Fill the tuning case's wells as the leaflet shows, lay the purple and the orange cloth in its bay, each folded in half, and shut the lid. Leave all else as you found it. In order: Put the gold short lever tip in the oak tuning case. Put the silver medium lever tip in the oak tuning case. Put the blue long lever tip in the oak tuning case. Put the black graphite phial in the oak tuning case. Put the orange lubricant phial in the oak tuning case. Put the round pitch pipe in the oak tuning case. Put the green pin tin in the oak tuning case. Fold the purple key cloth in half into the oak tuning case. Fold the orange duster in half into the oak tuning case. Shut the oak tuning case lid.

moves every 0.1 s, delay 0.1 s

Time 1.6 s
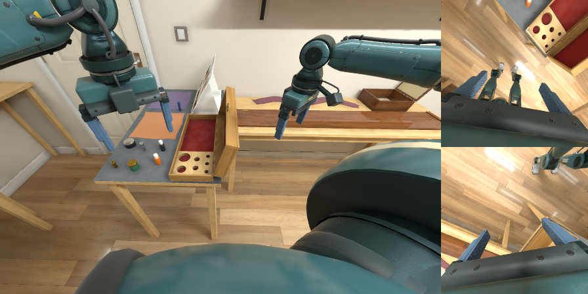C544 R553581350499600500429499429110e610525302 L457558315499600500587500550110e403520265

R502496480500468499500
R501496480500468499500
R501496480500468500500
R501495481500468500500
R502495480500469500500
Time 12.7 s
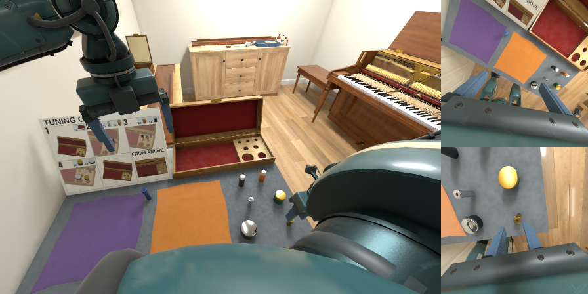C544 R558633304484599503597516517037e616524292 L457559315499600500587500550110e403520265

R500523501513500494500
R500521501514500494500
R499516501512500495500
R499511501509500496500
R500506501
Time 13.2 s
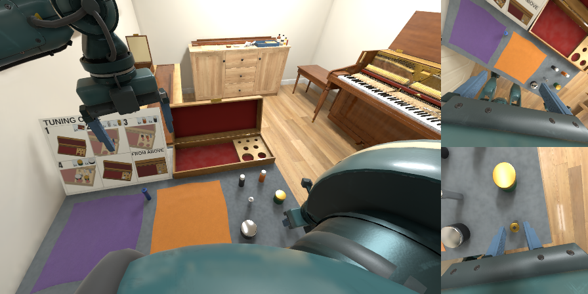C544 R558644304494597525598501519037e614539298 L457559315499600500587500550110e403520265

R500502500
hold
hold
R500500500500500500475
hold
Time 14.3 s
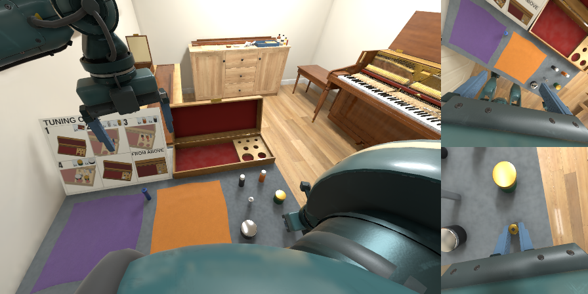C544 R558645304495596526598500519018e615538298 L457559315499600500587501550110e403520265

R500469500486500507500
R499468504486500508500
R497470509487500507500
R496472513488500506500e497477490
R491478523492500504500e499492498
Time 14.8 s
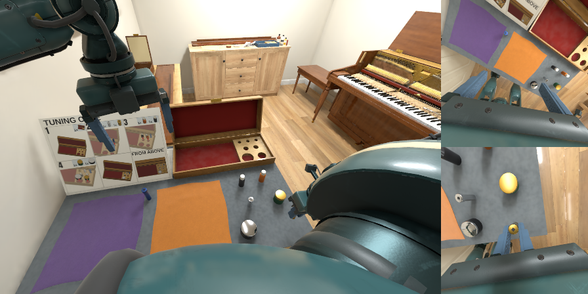C544 R557629307483599503597516517018e615519289 L457559315499600500587501550110e403520265

R485487538
R482495548501500499500
R481499552504500498500
R481500553506500498500
R481500553506501497500
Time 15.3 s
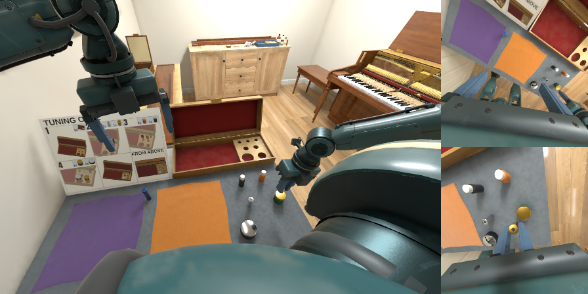C544 R549624330482598501597517518018e614533298 L457559315499600500587501550110e403520265

R481501554506501497500
R481501554506500497500
R482501553506500497500
R482501553506500497500
R482500554506500497500
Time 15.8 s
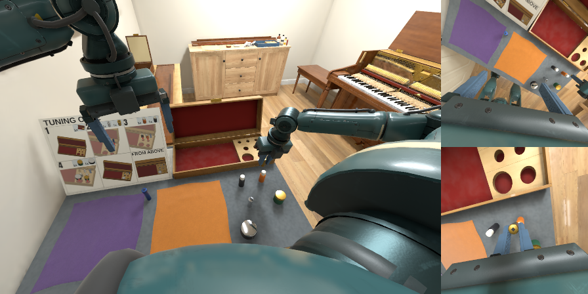C544 R538624359487599511598510519018e603556311 L457559315499600500587501550110e403520265

R481500554506500497500e466525525
R481501553507500497500
R481500554507500497500
R482501553506500497500
R482502553506500497500
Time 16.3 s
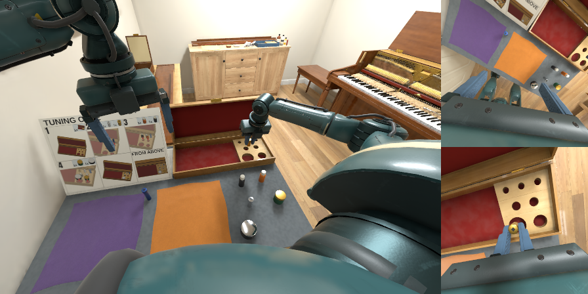C544 R528624389492597521598504519018e582567325 L457559315499600500587501550110e403520265

R486511542506500497500
R493524524
R499527510
R501520503
R501511500
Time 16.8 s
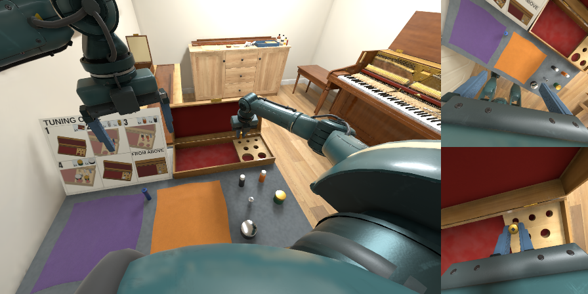C544 R523633404495596526598500519018e569571328 L457559315499600500587501550110e403520265

R500504500
hold
hold
R501504502
R501509503
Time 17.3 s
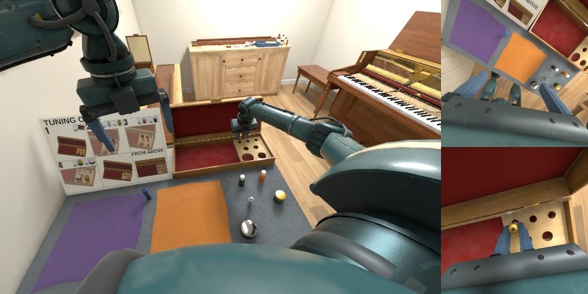C544 R523635404495596527598500519018e568572328 L457559315499600500587500550110e403520265

R500512502
R500512500
R500513499
R501515499
R501516499
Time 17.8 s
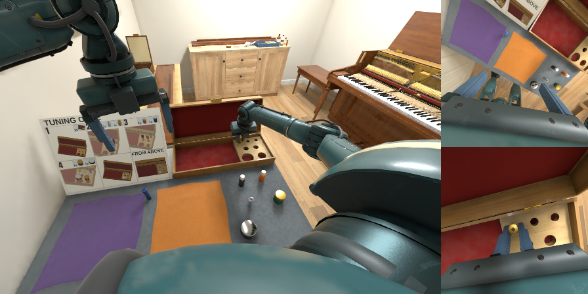C544 R522640405495596528598500519018e566574329 L457559315499600500587500550110e403520266

hold
R500501501
hold
hold
hold
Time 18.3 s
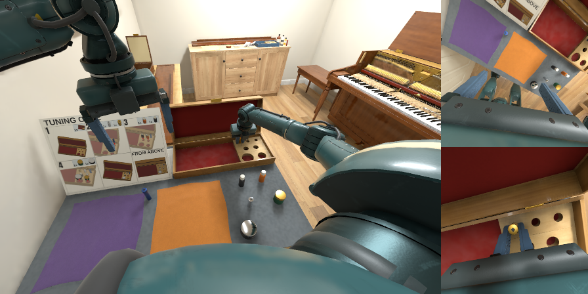C544 R523642405495596527598500519018e565574328 L457559315499600500587500550110e403520265

hold
R500499500
R501491500
R501483500
R501482501
R500487501
hold
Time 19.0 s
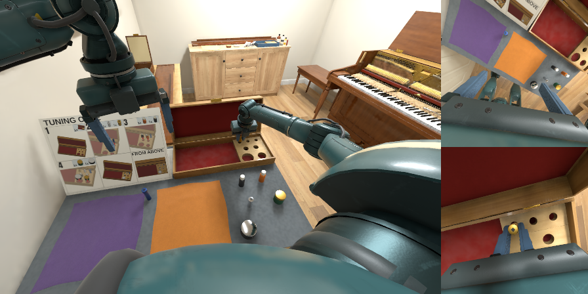C544 R523636405495596527598500519018e568572328 L457559315499600500587500550110e403520265

hold
hold
R500504500
R500508500
R500511500
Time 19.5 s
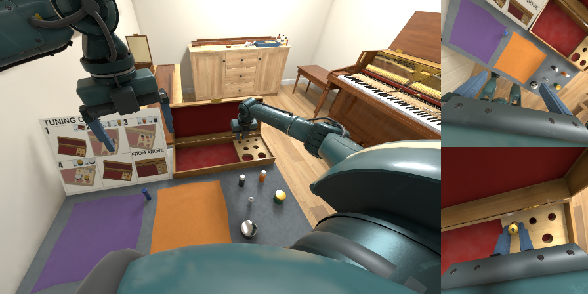C544 R523637405495596527598500519018e567573328 L457559315499600500587500550110e403520265

R500512500
R500513500
R500513500
R500514498
R501506500
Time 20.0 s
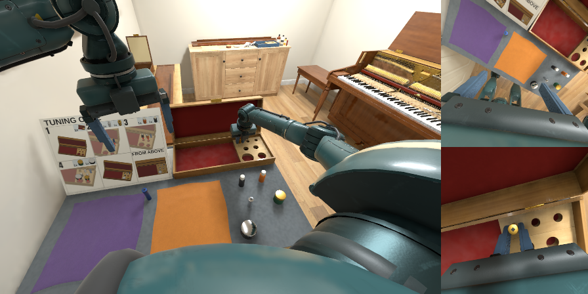C544 R523642405494596527598500519018e565574328 L457559315499600500587500550110e403520265

hold
hold
R501505500500500499518
hold
hold
hold
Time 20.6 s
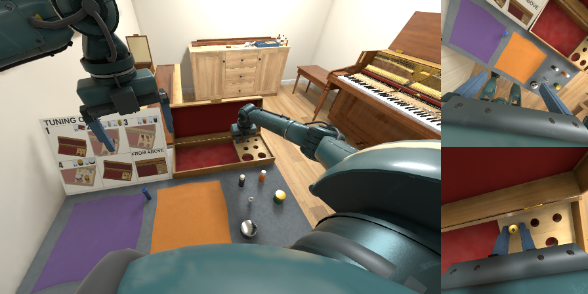C544 R523642405495596527598500519031e565574328 L457559315499600500587500550110e403520265

R497503499
R497487499
R498470497
R500463486
R501471471
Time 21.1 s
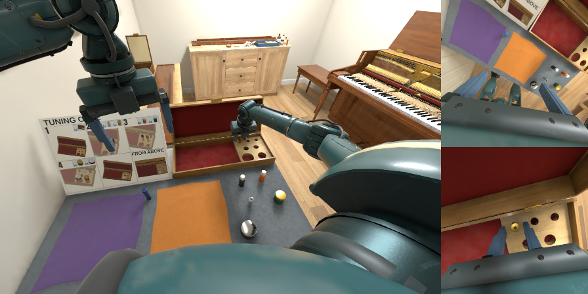C544 R523634403495596527598500519036e571571328 L457559315499600500587500550110e404520265

R501485459
R501495451
R501500447
R501501447
R501501447499499501500
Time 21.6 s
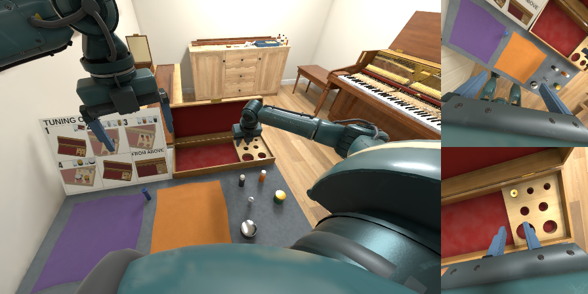C544 R523628379495596528598499519036e588568320 L457559315500600500587500550110e403520265

R501501447
R501501447
R501501447
R500500447
R500500447500500500500
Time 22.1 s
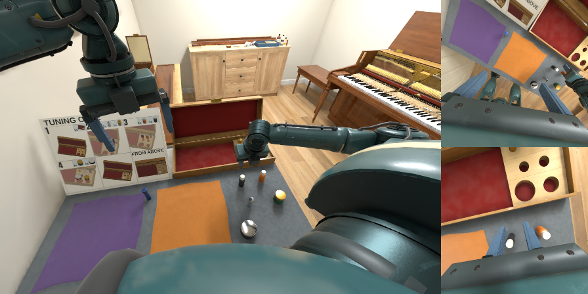C544 R524628353495596527598500520036e597564314 L457559315500600500587500550110e403520265

R501501447
R501502449
R501505456
R501509467
R500510481
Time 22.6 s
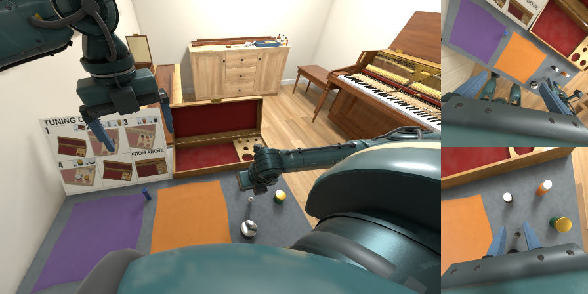C544 R525630324495596528598500520036e602565310 L457559315499600500587500550110e403520265

R499509494
R500506499
hold
hold
R500500501
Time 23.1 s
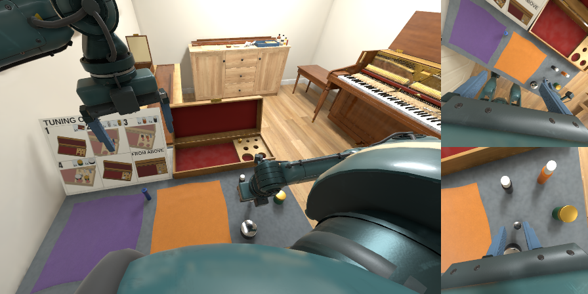C544 R525633321495596527598500520036e601566309 L457559315499600500587500550110e403520265

R500502501
R503508501
R505515501
R504520501
R502522499
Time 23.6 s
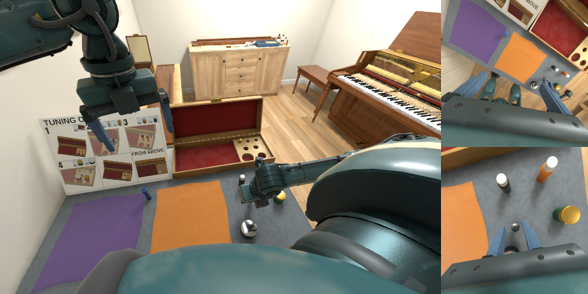C544 R526638321495596527598500520036e602567308 L457559315499600500587500550110e403520265

R500517499
R499510500
R500505500
hold
hold
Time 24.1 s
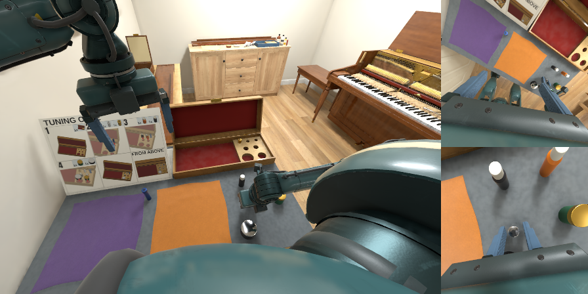C544 R526644321495596527598500520036e601570308 L457559315499600500587500550110e403520265

hold
R500499500500499500476
hold
hold
hold
hold
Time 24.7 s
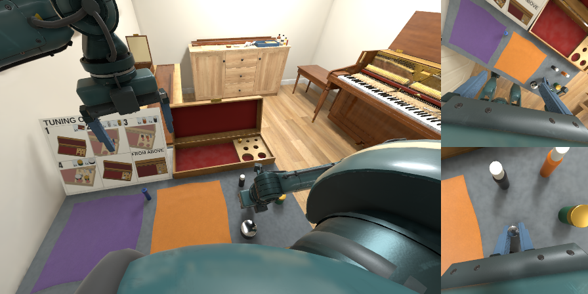C544 R526644321495596527598500521018e601569308 L457559315499600500587500550110e403520265

hold
R500490501498501500493
R500470501496501499504
R500457505495500498500
R501455511494500498500
R502465524496500498500
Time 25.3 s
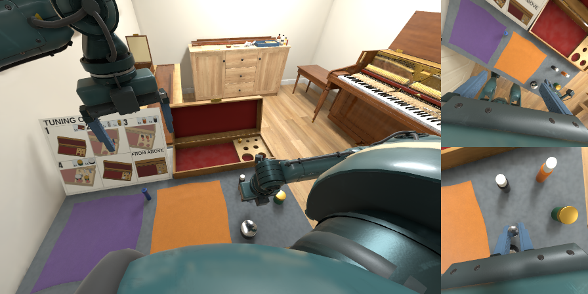C544 R526630323496598522598499520018e602562310 L457559315499600500587500550110e403520265

R504481539
R504492550
R505498553501500501500
R505500554502500501500
R505500553503500501500
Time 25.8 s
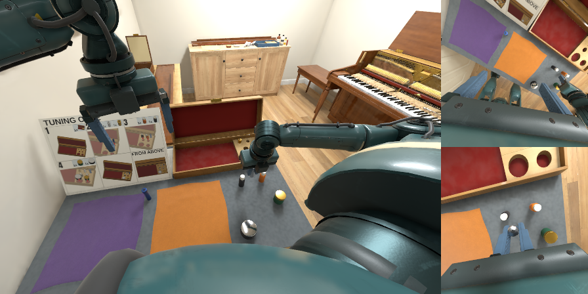C544 R528623346497598519598499520018e601560313 L457559315499600500587501550110e403520265

R504500553503500501500
R505501553
R505501554502500500500
R505500553503500500500
R505500553503500500500e479505514
